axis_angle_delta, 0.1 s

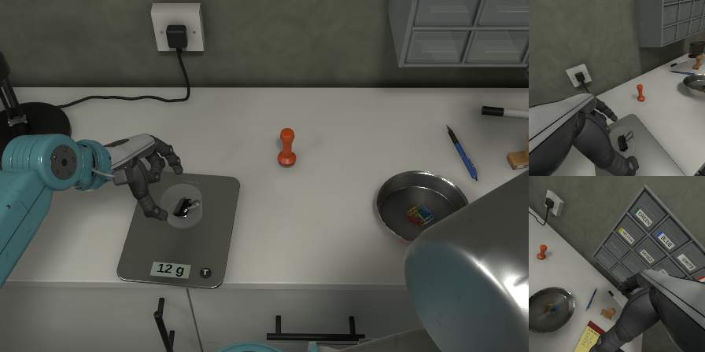R 480 -120 301, 0 0 -100, 100 0 0, 96, tips 15 -12 123, 21 106 124, 4 106 125. L 474 377 128, -6 -44 -89, -99 14 0, 48, tips 15 -4 122, 15 -90 125, 6 -43 74. Camera -60 216 820, 63 2 -78, 2 -100 -1

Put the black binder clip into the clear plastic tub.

right thumb: 0.0 0.0 0.0; index: 0.0 0.0 0.0
left position: -1.9 1.7 1.8; rotation: 0.99 -0.15 0.00 13.1; gripper: 5.2; thumb: 0.2 0.3 0.2; index: 0.0 -0.3 0.1; middle: 0.0 0.0 0.0
